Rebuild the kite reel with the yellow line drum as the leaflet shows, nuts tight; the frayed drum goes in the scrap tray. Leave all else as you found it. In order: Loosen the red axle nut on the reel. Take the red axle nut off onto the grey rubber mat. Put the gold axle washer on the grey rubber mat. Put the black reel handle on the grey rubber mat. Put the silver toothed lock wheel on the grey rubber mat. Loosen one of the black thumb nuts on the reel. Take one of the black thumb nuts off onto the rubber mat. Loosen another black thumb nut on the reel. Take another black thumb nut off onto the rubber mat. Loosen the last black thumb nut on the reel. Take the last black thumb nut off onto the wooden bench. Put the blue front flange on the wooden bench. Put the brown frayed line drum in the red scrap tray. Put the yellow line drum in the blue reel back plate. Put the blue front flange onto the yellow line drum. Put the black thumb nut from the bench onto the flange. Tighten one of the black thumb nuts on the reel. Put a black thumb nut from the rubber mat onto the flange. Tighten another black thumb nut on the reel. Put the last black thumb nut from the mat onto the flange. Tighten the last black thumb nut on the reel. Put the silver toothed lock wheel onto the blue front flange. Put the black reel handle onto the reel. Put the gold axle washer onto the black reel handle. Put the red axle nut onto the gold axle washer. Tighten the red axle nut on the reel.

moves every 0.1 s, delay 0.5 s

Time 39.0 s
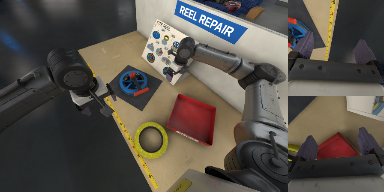C559 R548610354500600500582500557094e621574318 L458584292500600500418500443094e400551237 E465559

hold
R500498500 L500498500
R500493500e500493500 L500493500e500493500
R500487500e500486500 L500486500e500486500
R500481501e500480500 L500480500e500480500
R500476500e500478500 L500476500e500478500
R500472500e500476500 L500472500e501475500
R500476500e500479500 L500477500e501478500
R500481500e500482500 L500482500e500481500
R500481500e500481500 L500482500e500481500
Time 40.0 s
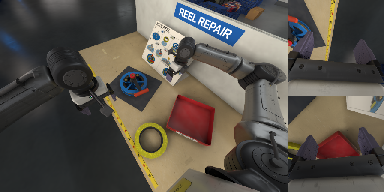C560 R551614353500600500583500557094e623579317 L461587292500600500418500443094e402555237 E465559

R500481500e500480500 L500480500e500480500
R500481500e500481500 L500481501e500481500
R500481500e500481500 L500481500e500481500
R500481500e500481500 L500482500e500481500
R500481500e500481500 L500481500e500481500
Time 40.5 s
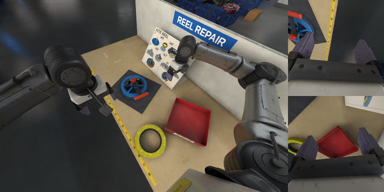C559 R546609353500600500583500556094e619575317 L456582293500600500417500444094e397551238 E465559

R500481500e500481500 L500481500e500481500
R500482500e500481500 L500481500e500482500
R500482500e500482500 L500482500e500482500
R500483500e500483500 L500483500e500483500
R500483500e500483500 L500483500e500483500
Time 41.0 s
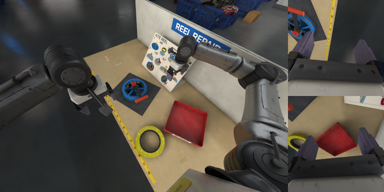C559 R547609356500600500582500557094e620574321 L457582295500600500418500443094e399550240 E465559

R500487500e500484499 L500487500e499485500
R500492500e501487499 L500493500e499489500
R500498500
hold
hold
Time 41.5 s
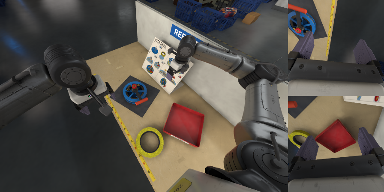C560 R549610354500600500582500557094e622575319 L459583292500600500418500443094e401551236 E465559

hold
hold
R500499499 L500499500
R497498497
R493495494
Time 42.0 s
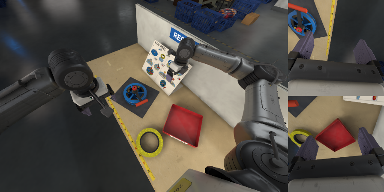C559 R547612355500600500582500557094e620576320 L458585293500600500418500443094e399552237 E465559

R490492491500499501500e497492503
R487489487e496487504
R486486483500499501500e496486504
R485486480e496487504
R486485479500500501500e496485504
R488485478e496483503 Le500501500
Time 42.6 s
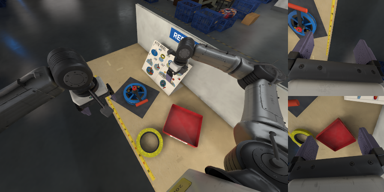C559 R546611354500600500582500557094e619576320 L457585293500600500418500443094e399552237 E465559

R491486478e497483502 Le500503500
R493488480499500499500e498483501
R495490482e497486501
R497491485500501499500e499488500
R499494488500501499500e498491500
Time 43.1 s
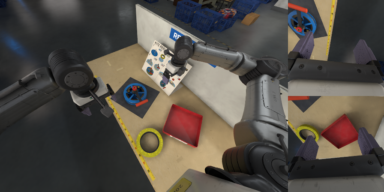C560 R540607343498600501582501558094e618571320 L458587292500600500418500443094e399554237 E465559

R499496493e499494500
hold
R500499499
hold
hold
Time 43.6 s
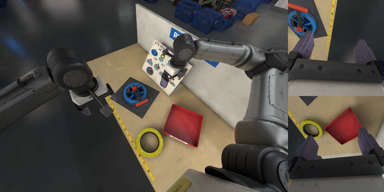C559 R536598335499600500582500558094e616561323 L457585293500600500418500443094e399552237 E465559

hold
B500500497
B500500489
B500500479
B500500469
B500500459
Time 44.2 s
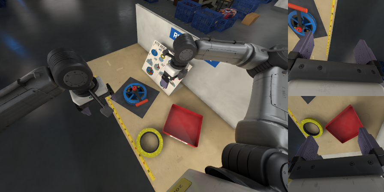C559 R535597333500600500582500557094e616559323 L458585293500600500418500443094e399552237 E465559

B500500450
B500500442
B500500435
B500500429
B500500424
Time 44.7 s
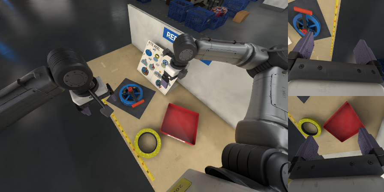C559 R540599329500600500584500554094e620561315 L460586293500600500416500446094e399554240 E465559

B500500420
B500500417
B500500416
B500500416
B500500417
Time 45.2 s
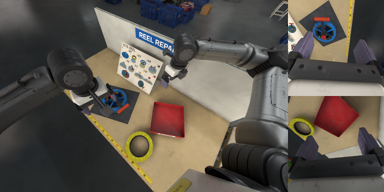C559 R542597329500600500584500554094e619559318 L463585293500600500416500446094e401552236 E465559

B500500420
B500500423
B500500428
B500500434
B500500442
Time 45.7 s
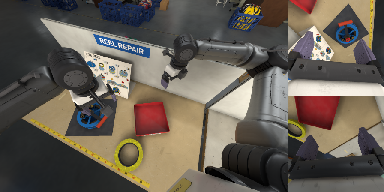C559 R544598329500600500583500555094e621560319 L465585291500600500417500445094e404553234 E465559

B500500450
B500500458
B500500467
B500500478
B500500488
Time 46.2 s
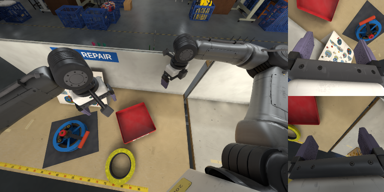C560 R538598328500600500583500555094e616560318 L459586291500600500417500445094e398553234 E465559

hold
hold
hold
hold
hold
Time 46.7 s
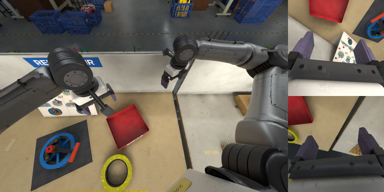C560 R536599332500600500582500557094e616562322 L458587293500600500418500443094e400555237 E465559

E506500
E525500
E553501
E585501
E615502
E639502
E656502
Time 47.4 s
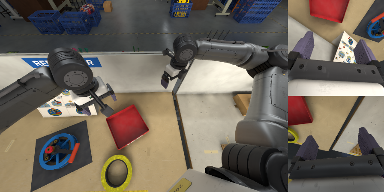C560 R536599332500600500582500557094e617562322 L458587293500600500418500443094e400555237 E466559

E664502
E662502
E651502
E632501
E605501
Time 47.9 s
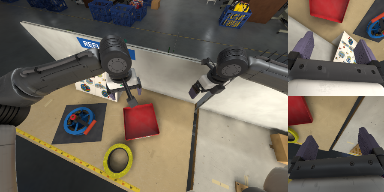C560 R568598310500600500597500523094e639560270 L481586302500600500403500477094e406553272 E496560

E572501
hold
hold
hold
hold
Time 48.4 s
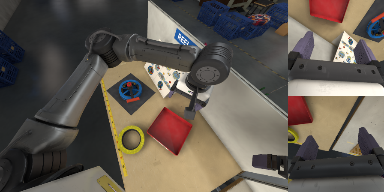C560 R602596236500600500583500444094e621559157 L538584295500600500417500556094e465552329 E538560

hold
hold
hold
L496505509500509500460
L491511519500518500460
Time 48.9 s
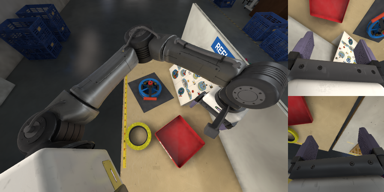C560 R600597201500600500561500421094e593559120 L556585277500600500439500579094e498552332 E552560

L486518531500528500460
L482522537500535500460
L480525541500539500500
L480525542500541500500
L480525543500541500500e463516518
L480525543500541500500e463514516
L480525543500541500500e462512514
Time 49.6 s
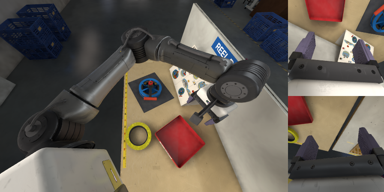C560 R599597201500600500561500421094e593559120 L552590286500600500465500594079e489559340 E552560

L481525542500541500500e464513511
L481527542501541500500e465514509
L481527541501540500500e467513507
L481529540500539500500e467510506
L481530540500539500500
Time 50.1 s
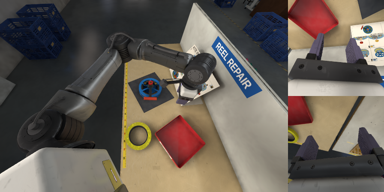C560 R599596201500600500561500421094e593558120 L542603308500600499537501593052e470567349 E552560

L481531540501538500500
L482531539501538500500
L482531539500538500500
L482531539500538500500
L482531539500537499500
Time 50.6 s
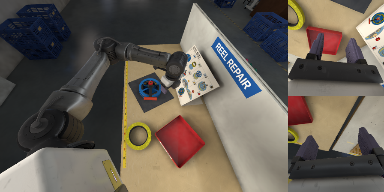C560 R599597201500600500561500421094e593559120 L533616327500600499586500551052e455573353 E552560

L482531538500537499500e484505499
L482530537500536500500
L483528535501534500500
L487523528501528500500
L490516520500520500500
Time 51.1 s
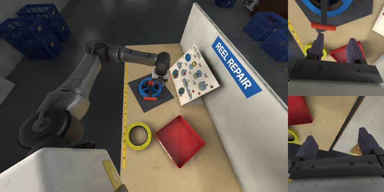C560 R599596201500600500561500421094e593559120 L524632348500600500599500485052e443578353 E552560

L496508511500511499500
hold
L500500500
hold
L500501499
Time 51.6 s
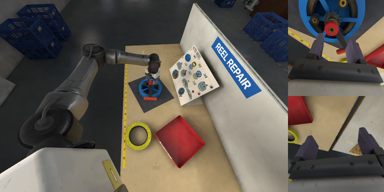C560 R599597201500600500561500421094e593559120 L515648366500600500573500431052e437582353 E552560

L501509499
L502517498
L502521498
L501519499
L500513500
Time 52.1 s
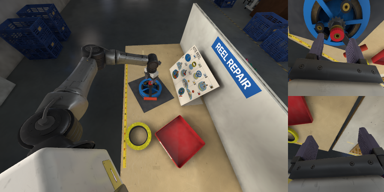C560 R599597201500600500561500421094e593559120 L514650369500600500566500424052e436583353 E552560

hold
hold
hold
L500500500500500501460
L500500500500500501460
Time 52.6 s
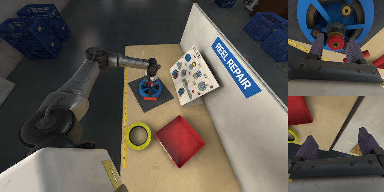C560 R599597201500600500561500421094e593559120 L514658369500600500566500425052e438586352 E552560

L500500500500500500460
L500499500500499500460
L500500500500499500462
L500500500500500500500
hold
L500501500
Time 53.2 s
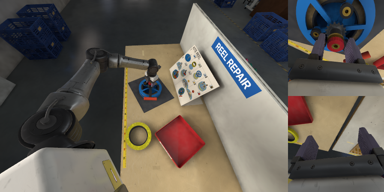C560 R599597201500600500561500421094e593559120 L514659369500600500566500424038e439586352 E552560

L500502500500487500500
L500502500500464500500e500499500
L500502500501446500500
L500502500501439500500
L500501500500438500500
L500501500500438500500
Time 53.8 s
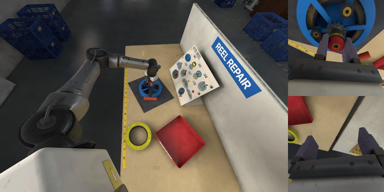C560 R599597201500600500561500421094e593559120 L514659369500600500570500429034e439587352 E552560

L500500500500439500500e500500500
L500500500500439500500
L500500500500439500500
L500500499500439500500
L500500499500439500500
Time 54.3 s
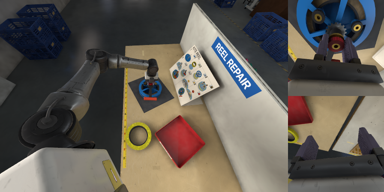C560 R599597201500600500561500421094e593559120 L514659369500600500599500514034e438587352 E552560

L500500500500439500500e500500500
L500500500500439500500
L500500500500439500500
L500500499500439500500
L500500499500439500500
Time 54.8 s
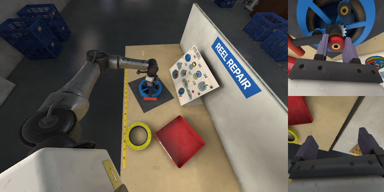C560 R599597201500600500561500421094e593559120 L514659369500600500522500597034e438589351 E552560

L500500499500439500500e500501500
L500500499500439500500
L500500499500439500500
L500499499500439500500
L500499499500439500500e499502499
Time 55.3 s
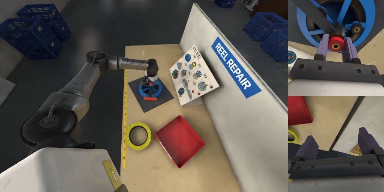C560 R599597201500600500561500421094e593559120 L514658369500600500423500564034e437591351 E552560

L500500499500439500500
L500500500500439500500
L500500500500440500500e501502500
L500500500500453500500
L500500500500476500500
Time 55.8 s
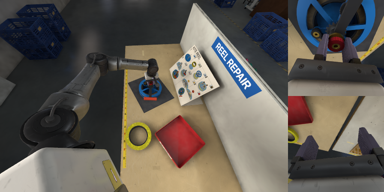C560 R599597201500600500561500421094e593559120 L514658369500600500408500461034e437592350 E552560

hold
L500500500500499500500
hold
hold
L500500500500500500510
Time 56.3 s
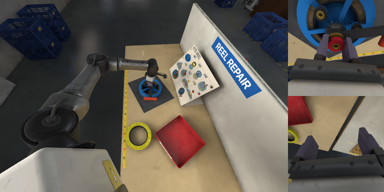C560 R599597201500600500561500421094e593559120 L514658369500600500469500405034e437593350 E552560

hold
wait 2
L500500500500513500500
L500500500500537500500
L500500500500555500500
L500500500500561500500
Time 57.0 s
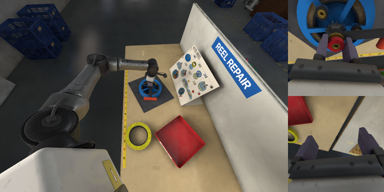C560 R599597201500600500561500421094e593559120 L514658369500600500471500404043e437593350 E552560

L500499500500561500500e502494502
L500499500500561500500
L500499500500562500500
L500501500500562500500
L500500500500561500500e501496501
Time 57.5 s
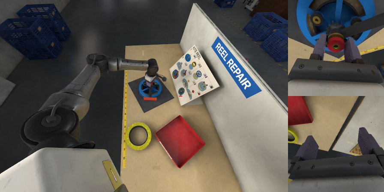C560 R599597201500600500561500421094e593559120 L514658369500600500425500434044e437593350 E552560

L500500500500561501500
L501499500500562500500
L500501500499562500500e502496501
L500500500500562500500
L500499500500562500500
